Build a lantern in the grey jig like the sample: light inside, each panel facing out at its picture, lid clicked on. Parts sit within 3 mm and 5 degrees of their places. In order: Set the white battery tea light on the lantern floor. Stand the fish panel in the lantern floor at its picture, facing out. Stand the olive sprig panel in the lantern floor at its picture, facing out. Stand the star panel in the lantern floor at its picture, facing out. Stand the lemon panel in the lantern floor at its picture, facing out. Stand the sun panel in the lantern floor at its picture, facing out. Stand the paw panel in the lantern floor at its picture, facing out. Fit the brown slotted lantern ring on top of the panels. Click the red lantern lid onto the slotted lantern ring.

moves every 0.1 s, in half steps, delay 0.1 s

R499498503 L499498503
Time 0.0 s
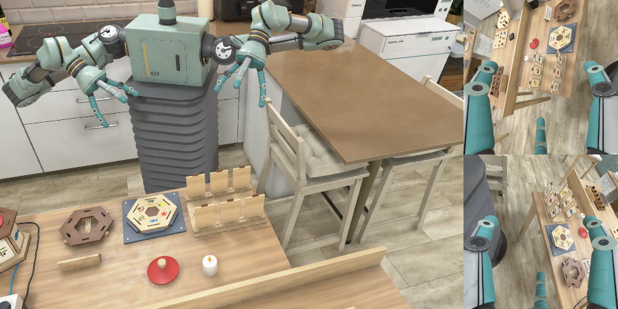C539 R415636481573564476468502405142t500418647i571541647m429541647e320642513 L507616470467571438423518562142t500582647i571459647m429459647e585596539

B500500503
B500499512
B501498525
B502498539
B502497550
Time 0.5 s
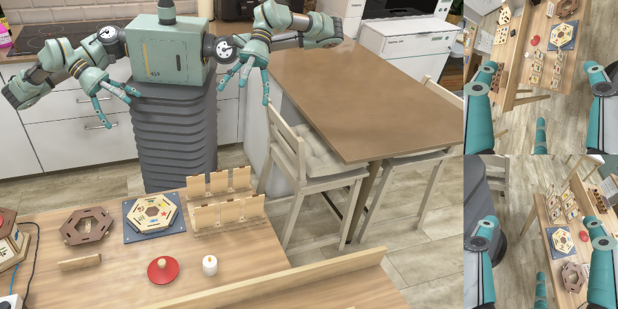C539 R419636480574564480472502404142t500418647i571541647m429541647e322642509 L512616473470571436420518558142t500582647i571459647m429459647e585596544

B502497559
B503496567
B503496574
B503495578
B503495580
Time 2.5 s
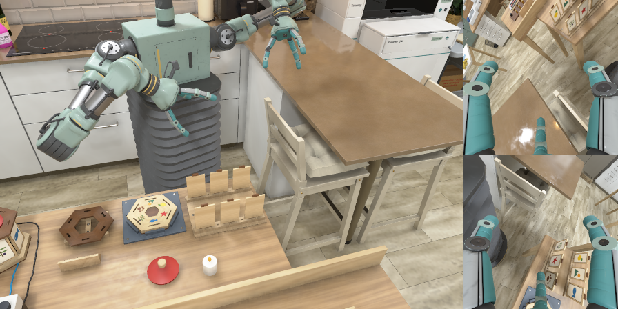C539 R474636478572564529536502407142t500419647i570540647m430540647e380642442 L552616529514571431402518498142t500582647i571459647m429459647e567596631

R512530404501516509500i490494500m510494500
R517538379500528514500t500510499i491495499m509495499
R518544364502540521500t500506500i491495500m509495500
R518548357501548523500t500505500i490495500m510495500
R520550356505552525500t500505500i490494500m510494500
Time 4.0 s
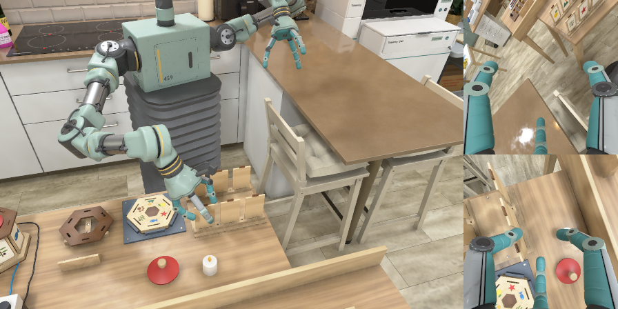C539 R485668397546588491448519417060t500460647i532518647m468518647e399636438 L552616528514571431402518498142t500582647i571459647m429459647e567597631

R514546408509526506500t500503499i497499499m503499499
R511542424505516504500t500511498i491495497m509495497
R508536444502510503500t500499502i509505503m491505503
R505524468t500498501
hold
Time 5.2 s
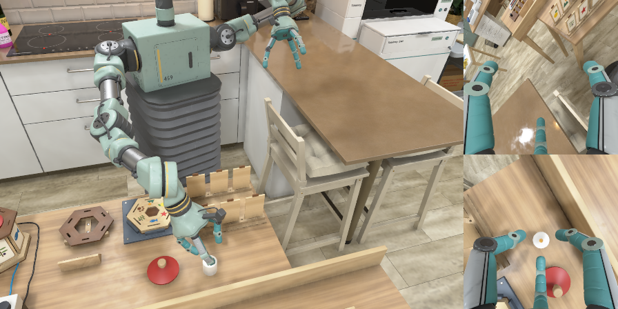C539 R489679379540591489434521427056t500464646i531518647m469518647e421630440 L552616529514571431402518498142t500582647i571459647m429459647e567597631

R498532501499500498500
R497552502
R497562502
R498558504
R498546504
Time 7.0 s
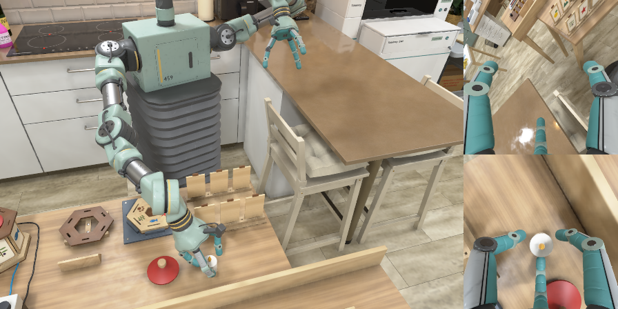C539 R488692379541591489435521427056t500464646i531518647m469518647e422637442 L552616529514571431402518498142t500582647i571459647m429459647e567597631

hold
Rt500504500i495497500m504497500
hold
Rt500504500m504497500
Rt500504500i495497500m505498500
Rt500504500i495497500m505498500
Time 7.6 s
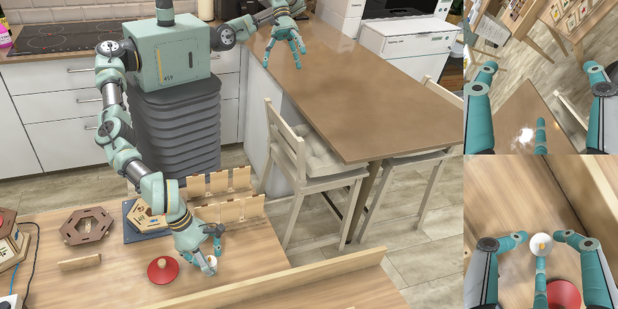C539 R488692379541591489435521427047t500468646i527515647m472515647e422637442 L552616529514571431402518498142t500582647i571459647m429459647e567597631

Rt500504500i495497500m505498500
Rt500504501i495497500m504497500
Rt500504501i498499500m504497500
Rt500502499i495497498m504497498
Rt500507496i489494494m511494495
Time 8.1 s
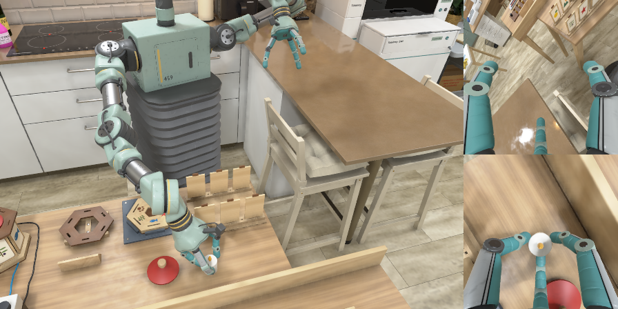C539 R488692379541591489435521427037t500473648i523513647m477513647e422637442 L552616529514571431402518498142t500582647i571459647m429459647e567597631

Rt500512494i483490491m516491492
Rt500513495m516491492
R496492505i485491493
R491470508
R483448514502502499500e470494491
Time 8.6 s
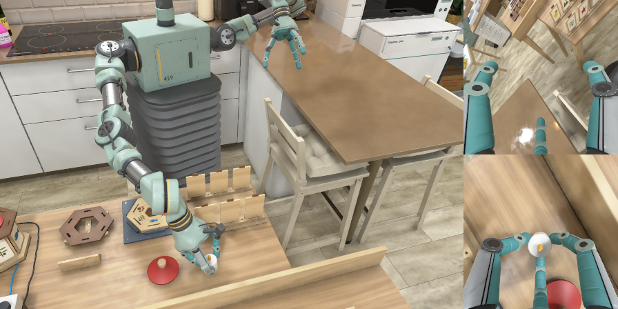C539 R488691379541591489435521427034t500474646i521512646m478512646e421637442 L552616529514571431402518498142t500582647i571459647m429459647e567597631

R469432526502506499500
R453434542501512502500
R440440558501518502500
R428446571502522503500
R417452581502528503500
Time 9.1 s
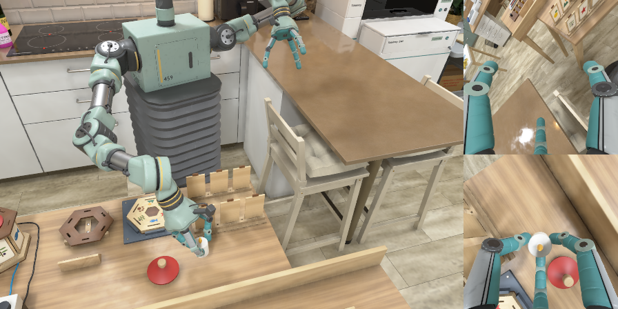C539 R481680386539591487429520432034t500474646i521512646m478512646e407638439 L552616529514571431402518498142t500582647i571459647m429459647e567597631

R408456592503530505500e384508507
R397466604503534505500
R391472613505536507500
R385488620505540507500
R385504620506540505500
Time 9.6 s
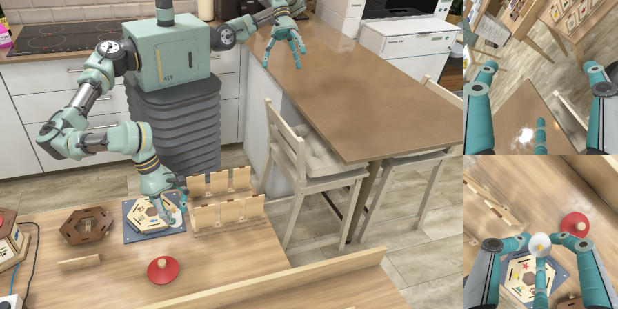C539 R461673405532592479415519450034t500474646i521512646m478512646e382639441 L551616529514571431402518498142t500582647i571459647m429459647e567597631

R398526609505534504500
R414546590505528504500e421526537
R442560561
R468562534504510502500
R487542516
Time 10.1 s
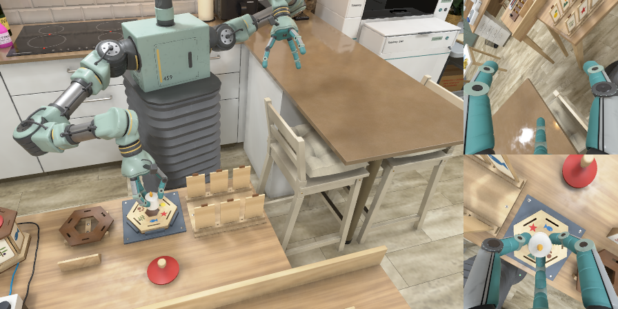C539 R443680424525594476406517469034t500474646i521512646m478512646e362642448 L551616529514571431402518498142t500582647i571459647m429459647e567596631

R496522505
Ri486490493
hold
hold
hold
hold
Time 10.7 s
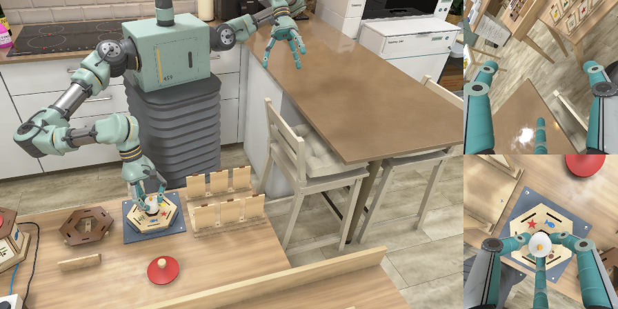C539 R443685424525594476406517471034t500474646i521512646m479512646e360645449 L551616528514571431402518498142t500582647i571459647m429459647e567596631

R500498500
hold
R500498500
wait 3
R496498501499500498500
R494498499498500497500
R494502499
R496506501
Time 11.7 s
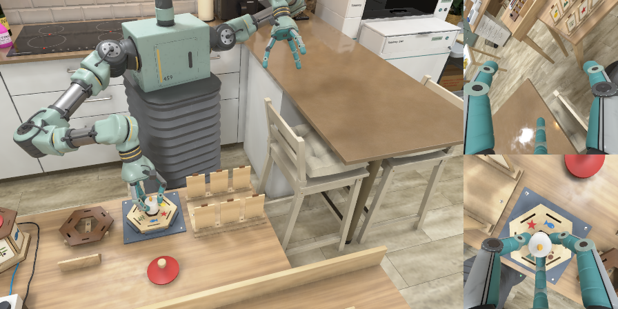C539 R442685424526593476406518471034t500474646i521512646m479512646e360645450 L551616528514571431402518498142t500582647i571459647m429459647e567596631

R497512502
R499514503
R499512503
hold
hold
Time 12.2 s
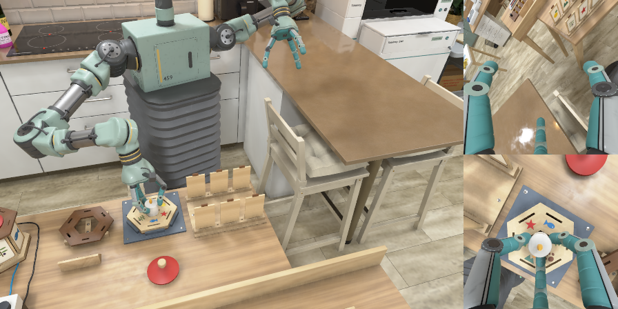C539 R442687424526593475406518471034t500474646i521512646m479512646e359647451 L551616528514571431402518498142t500582647i571459647m429459647e567596631

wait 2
Rt500507497i492495497m509495496
R498496501t500501500i499499500m501500500
R498494501t500499500i501501500m499501500
Rt500497500i502501500m498501500
R498494501t500497500i503501500m497501500
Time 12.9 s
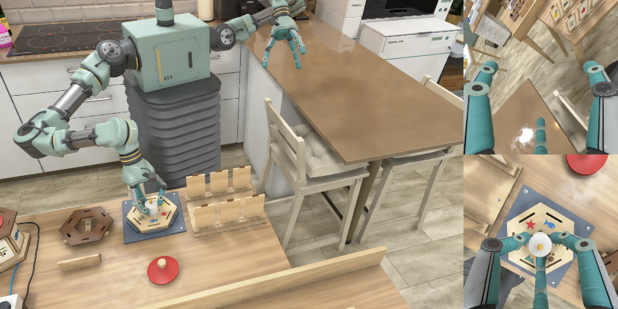C539 R442687424526593475406518471037t500472646i522513646m477513646e359647451 L551616528514571431402518498142t500582647i571459647m429459647e567596631

R498490501
R498468501i503502500m497501500
R500442500498496501500m498501500
R504416495496482501500t500499500i502502500m498501500
R512404489490464500500m499501500
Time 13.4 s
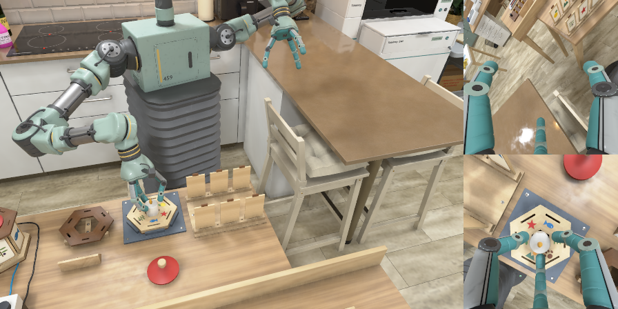C539 R443680424526593475407518468045t500470646i526515646m473515646e360643449 L551616528514571431402518498142t500582647i571459647m429459647e567596631

R523408480486448500500
R534422472483436500500
R546436464480428499500
R554446458479426495500
R558456458480426492500e541490482
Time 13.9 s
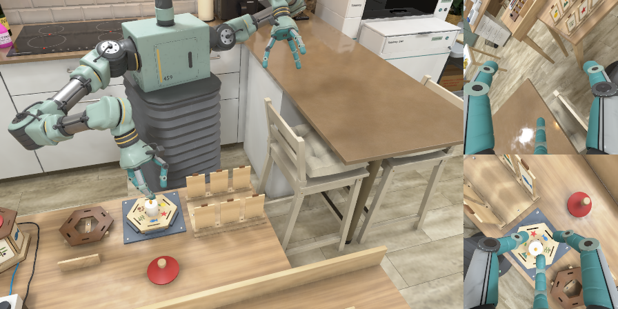C539 R449665419535591478426513434046t500469646i527515647m473515647e362635446 L551616529514571431402518498142t500582647i571459647m429459647e567596631

R563464457482426491500e548498482
R568472461483424490500
R572478463484424487500
R575488468485424486500
R578500473487426485500
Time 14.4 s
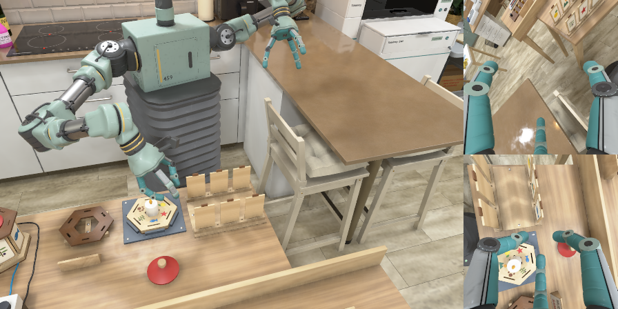C539 R463659411550586491471507405046t500469646i527515647m473515647e372634442 L551616528514571431402518498142t500582647i571459647m429459647e567596631

R577516481489426483500
R574534491490428482500
R563556500493440483500
R550572509495456486500
R531576510497474492500
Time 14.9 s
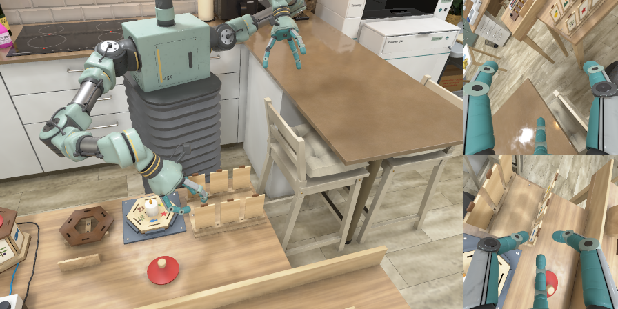C539 R480667408559579514522501402046t500469646i527515647m473515647e388637439 L552616528514571431402518498142t500582647i571459647m429459647e567597631

R513566508
R502544503
hold
hold
hold
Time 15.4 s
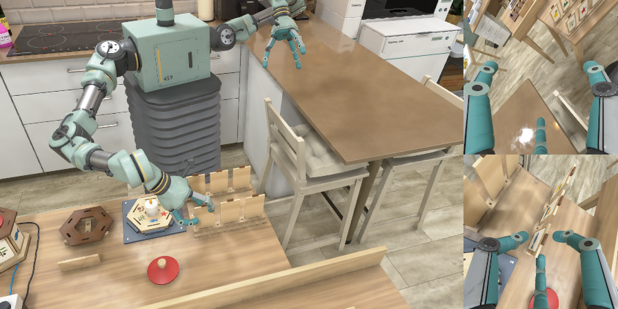C539 R482676409560578517527500404046t500469646i527515647m473515647e390642440 L551616529514571431402518498142t500582647i571459647m429459647e567597631

hold
Rt500503500i497498500m503498500
Rt500504500i496498500m504498500
Ri496498500m504498500
Rt500504500i496498500m504498500
Rt500504500i496498500m504498500
Rt500504500i496498500m504498500
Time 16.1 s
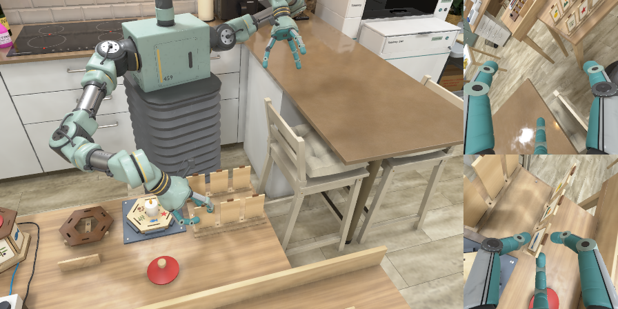C539 R482676409560579517527500404036t500474646i522513647m478513647e390642440 L552616529514571431402518498142t500582647i571459647m429459647e567597631

Rt500504500i496497500m504498500
Rt500504500i496497500m504498500
Rt500504500i496497500m504497500
Rt500504500i496498500m504497500
Rt500504500i495498500m504497500
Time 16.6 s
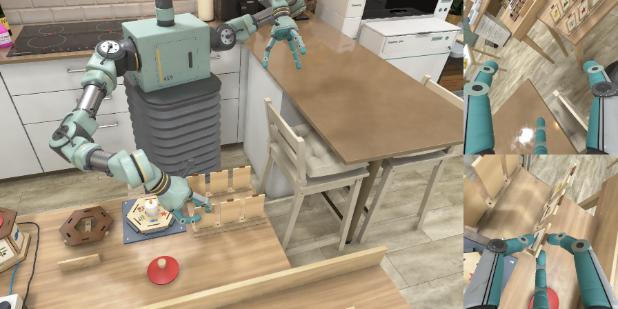C539 R482676409560579517527500404024t500480646i517510647m483510647e390642440 L552616528514571431402518498142t500582647i571459647m429459647e567597631

Rt500504501i495498500m504498500
Rt500504501i495497500m505498500
Rt500504500i495497500m505498500
Rt500506500i495497500m505497500
Rt500506500i495497500m505497500
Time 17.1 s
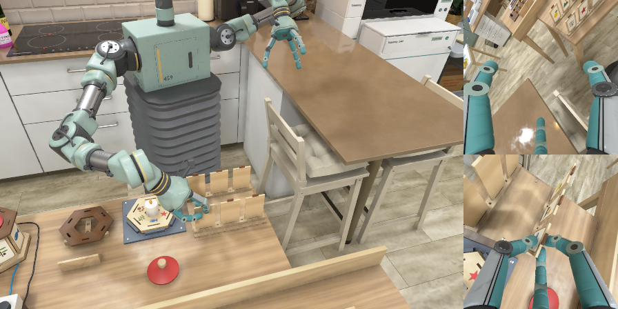C539 R482676409560579517527500404010t500486647i510506647m489507647e390642440 L552616529514571431402518498142t500582647i571459647m429459647e567597631

Rt500501500i497498500m505497500
Rt500499499i500499499m505496499
Rt500511495i489492493m510493493
Rt500521489i479487484m519488485
Rt500526485i471483476m526484476
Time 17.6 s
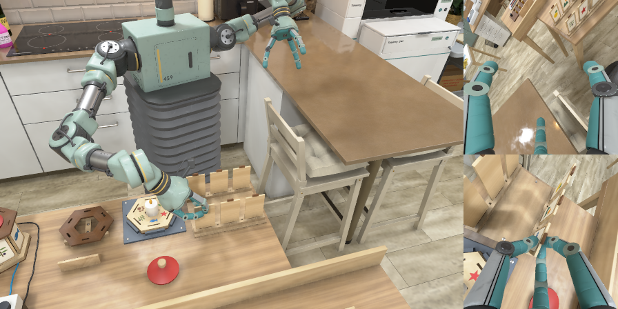C539 R482676409560579517527500404001t500489647i507504647m494504647e390642440 L552616528514571431402518498142t500582647i571459647m429459647e567597631

hold
R497492502
R497470502500504500500
R497444502500512500500e498486497
R492432503500534500500
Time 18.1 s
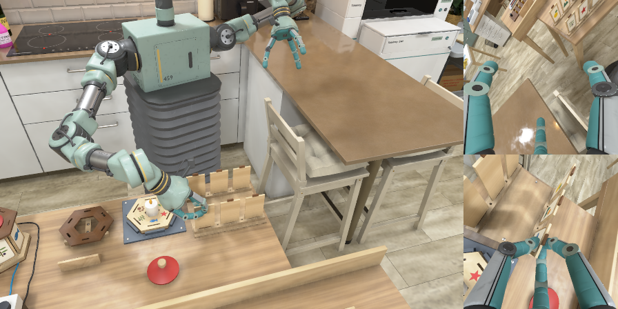C539 R482674409560579516526500403000t500490647i505504646m495504646e390640440 L552616528514571431402518498142t500582647i571459647m429459647e567597631

R487436506500556500500
R481448508500572500500
R478458510502578499500
R475464510502582499500
R475470510502582499500
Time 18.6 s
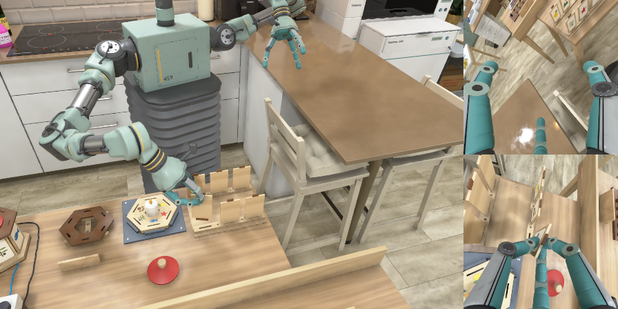C539 R479664409561579494491500400000t500490647i505504646m495504646e383640441 L551616529514571431402518498142t500582647i571459647m429459647e567597631

R472474509502584499500e493496500
R472474509501584497500e508494497
R470476509499584498500e513472491
R468478507500584500500e514446485
R467484508500584500500e519422482
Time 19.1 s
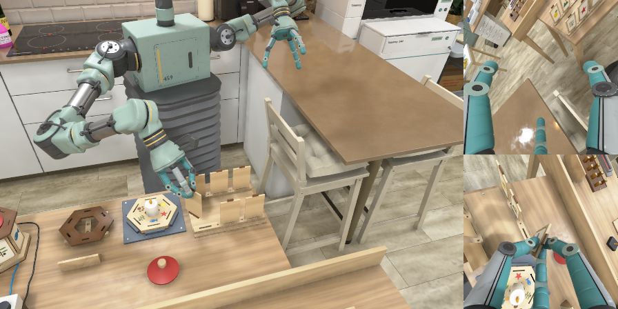C539 R474659410548579462437501422000t500490647i505504646m495504646e381638441 L552616528514571431402518498142t500582647i571459647m429459647e567596631

R466486507500584500500e531408481
R466490507500584500500e539392483
R465490505500584500500e550390488
R463492506500584500500e556394493
R463494506499584498500e562406499
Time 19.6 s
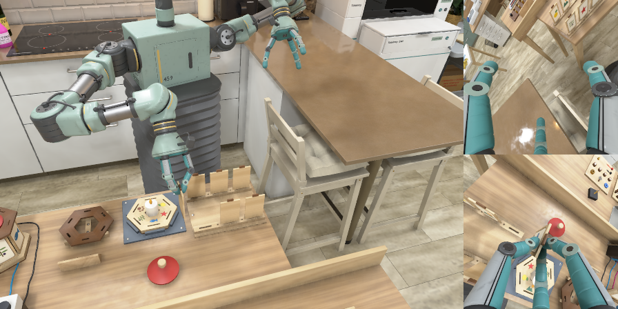C539 R467657411519579442405500470000t500490647i505504646m495504646e386620437 L552617529514571431402518498142t500582647i571459647m429459647e566597632

R463500506500584500500e567418503
R463502503500584500500e572428506
R465504502500584500500e570428510
R465508502500584500500e572436514
R468510503498584501500e571448515
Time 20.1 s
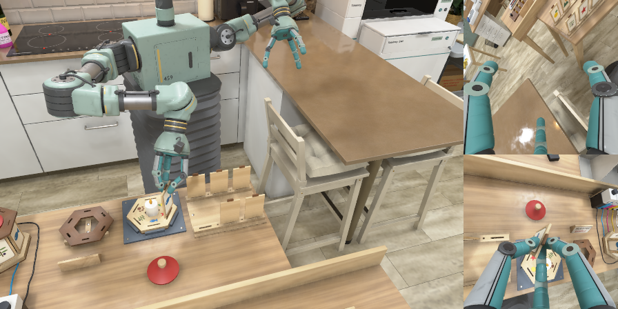C539 R458658411480579442406501534000t500490647i505504646m495504646e402600439 L552616529514571431402518498142t500582647i571459647m429459647e567596631

R468514503497584499500e568462514
R471518500497582499500e565476514
R473524499499582498500e560496510
R477528499499580498500
R480536499500576500500
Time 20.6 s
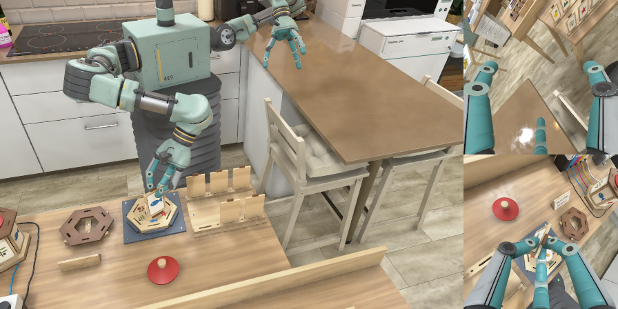C539 R452661412453579460436501577000t500490647i505504646m495504646e412594441 L552617529514571431402518498142t500582647i571459647m429459647e567596631

R486544500500560500500
R490548500500540500500
R493536500500520500500
R494520502
hold
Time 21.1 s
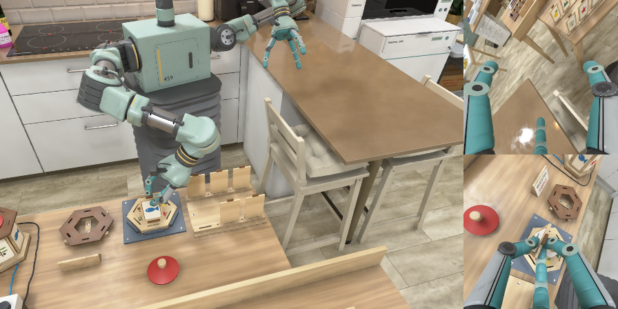C539 R449670412441578481471501596000t500490647i505504646m495504646e419602440 L552616528514571431402518498142t500582647i571459647m429459647e566596632

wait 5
R496498501
hold
hold
hold
R496502501
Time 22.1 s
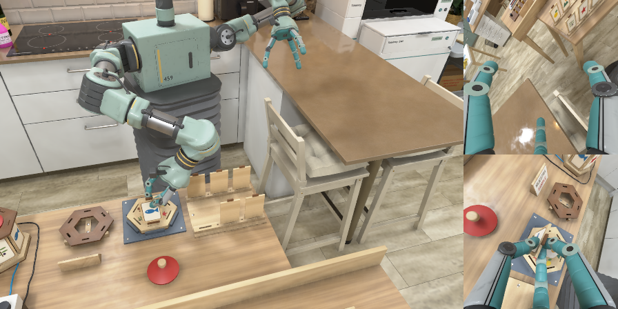C539 R449671412441578481471501596000t500490647i505504646m495504646e419602440 L552616529514571431402518498142t500582647i571459647m429459647e566596632

R496504501
R496510501
R497510499
R497512499
R498512501497500499500
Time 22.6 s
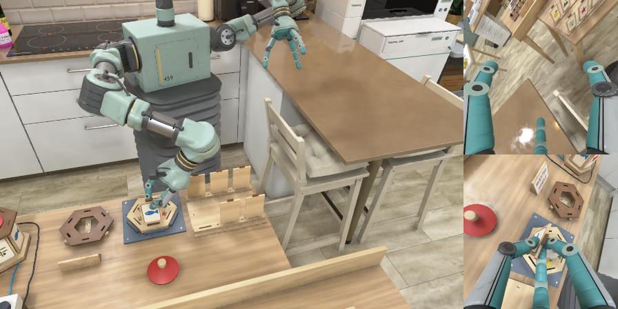C539 R449673412441578481472501596000t500490647i505504646m495504646e419604440 L552616529514571431402518498142t500582647i571459647m429459647e566596632

R498514504
R498512504
R497508502
hold
hold
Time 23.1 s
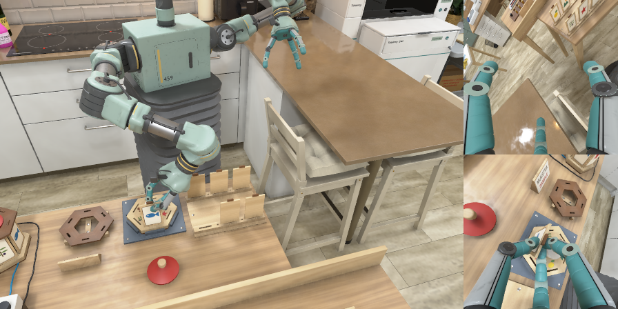C539 R449675412441578481472502596000t500490647i505504646m495504646e419605440 L552616529514571431402518498142t500582647i571459647m429459647e566596632

Rt500523486i475484479m524485479
Rt500511494i487492491m513492491
R497498499t500499500i499500500m500500501
R497496499t500498500i501501500m499501500
Rt500498500i502501500m498501500
R497494502t500497499i503501499m497501499
Rt500492499i508504499m492504499
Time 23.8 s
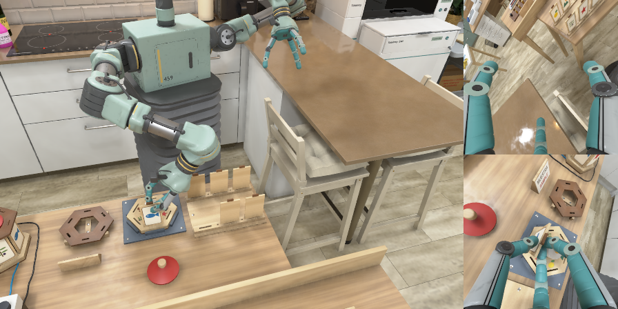C539 R449675412441578481471502596006t500487647i508506646m492506646e419605440 L552616529514571431402518498142t500582647i571459647m429459647e566596632

R496494505t500491499i509504500m491504500
R496490505t500495500
R496468505
R505442507t500501500m498501500
R530424523501500497500t500501500
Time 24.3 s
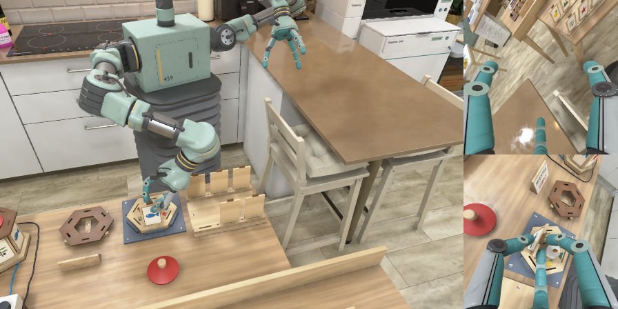C539 R449672413441578481471502596023t500479646i516510646m484510646e418604440 L552616529514571431402518498142t500582647i571459647m429459647e566596632

R564418544501500494500m499500500
R592426568503500491500
R610438582507500485500e574474530
R618454594508502483500e576490530
R621466599508502480500
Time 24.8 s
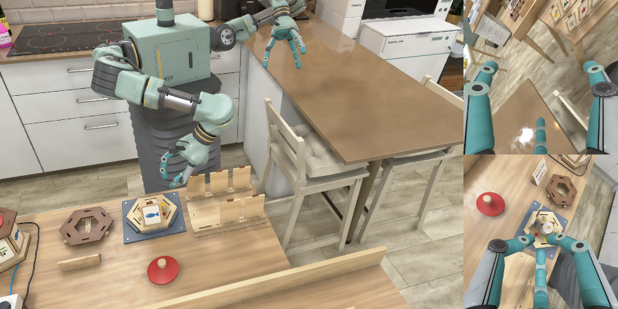C539 R467657426447583483472502596023t500480646i517510646m483510646e430594446 L552616529514571431402518498142t500582647i571459647m429459647e567596631

R622480601508502480500
R623490602507502478500
R627502600507502478500
R629514593505502479500
R627530580506502481500
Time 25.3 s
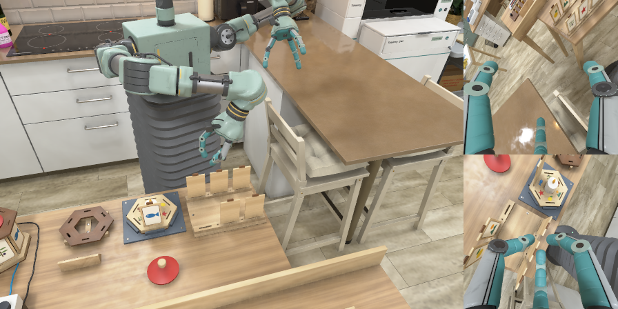C539 R494656446459590487473501596023t500480646i517510646m483510646e447596454 L552616529514571431402518498142t500582647i571459647m429459647e567596631

R621546563506500484500
R595566539
R566580518
R534584503e541576528
R513574498
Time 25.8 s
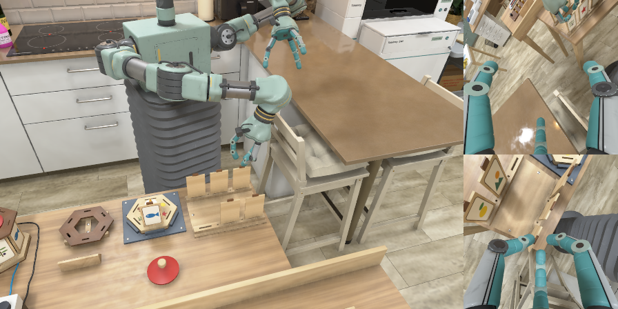C539 R513667454465593490473500596023t500480646i517510646m483510646e462606463 L552617529514571431402518498142t500582647i571459647m429459647e566596631

R501550497
hold
hold
hold
hold
Rt500504500i496498500m504498500
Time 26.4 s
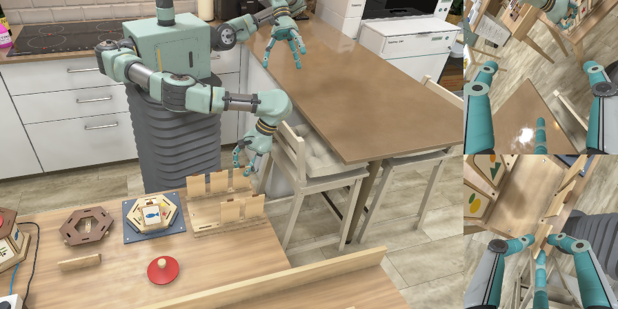C539 R514676454465593490473500596023t500480646i517510646m483510646e464614464 L552616529514571431402518498142t500582647i571459647m429459647e567596631

hold
Rt500504500i496497500m504498500
Rt500504500i496497500m504498500
Rt500504500i496497500m504498500
Rt500504500i496498500m504498500
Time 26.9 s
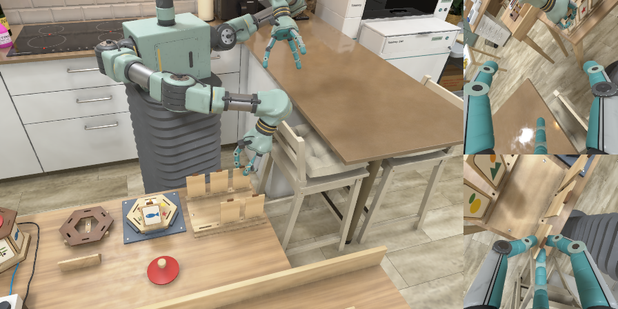C539 R514676453465593490473500596012t500486646i512507647m488507646e464614464 L552616529514571431402518498142t500582647i571459647m429459647e567596631

Rt500504500i495498500m504497500
Rt500501500i495497500m504497500
Rt500499500i500499500m504497500
Rm505497499
Rt500506497i494496496m505496496
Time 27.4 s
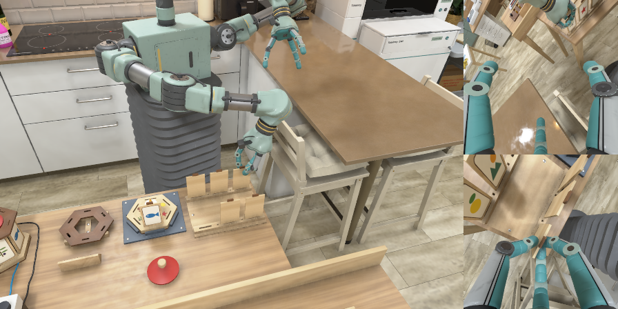C539 R514676453465593490473500596005t500486647i508505647m493505647e464614464 L552616529514571431402518498142t500582647i571459647m429459647e567596631

Rt500515493i482489489m516490489
R497498502t500523487i473485479m524486480
Rt500523486i472484477m526484477
R497482502
R496452501m525485478
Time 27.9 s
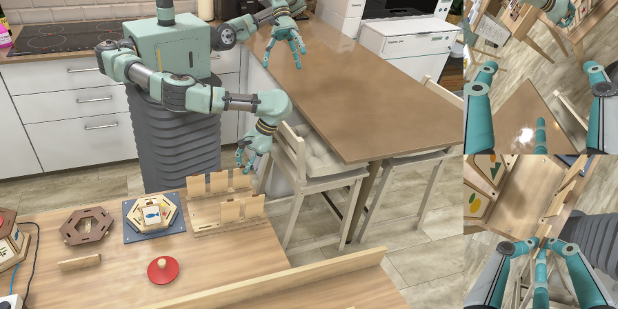C539 R514675454465593490473500596000t500490646i505504646m495504646e464614464 L552617529514571431402518498142t500582647i571459647m429459647e567596631

R496412501500492500500
R497376502500478500500
R486362500500460500500
R469368497500448500500
R440392490500440500500
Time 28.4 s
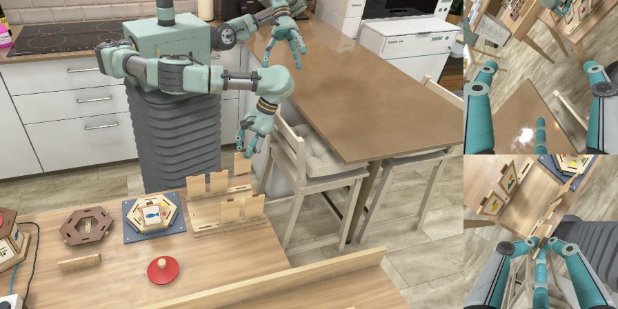C539 R513654453468593484457501590000t500490646i505504646m495504646e461597464 L552616529514571431402518498142t500582647i571459647m429459647e567596631

R413418482502434499500
R388442477502430499500
R371458474502426499500e354464425
R359472471500422500500
R352482471500420500500
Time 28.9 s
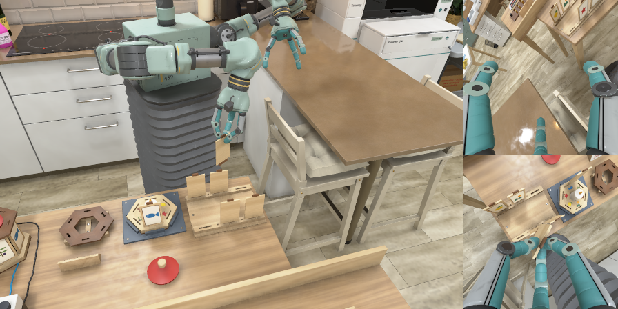C539 R495642449478593472422501563000t500490646i505504646m495504646e441586453 L552617529514571431402518498142t500582647i571459647m429459647e567596631

R346490467500418500500
R344500466500416500500
R345508461500414500500
R345516458500414500500
R351526452500414500500
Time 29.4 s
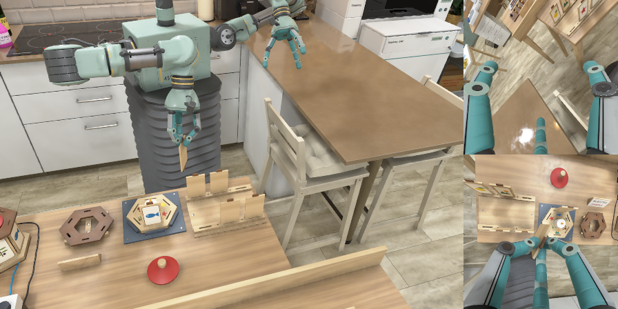C539 R465641441499593464400502508000t500490646i505504646m495504646e402585443 L552616529514571431402518498142t500582647i571459647m429459647e567596631

R355536447500416500500
R365550437500416500500
R377566429500416500500
R400582421500422500500
R424600414500432500500
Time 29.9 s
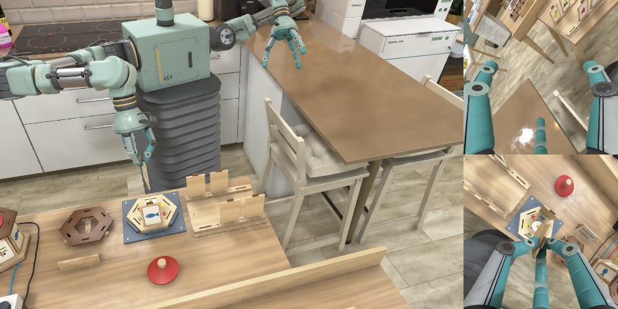C539 R438651428519593470413502451000t500490646i505504646m495504646e359598448 L551616529514571431402518498142t500582647i571459647m429459647e567597631

R454602422500450500500
R482592442500468500500
R499564467
R503534486
hold
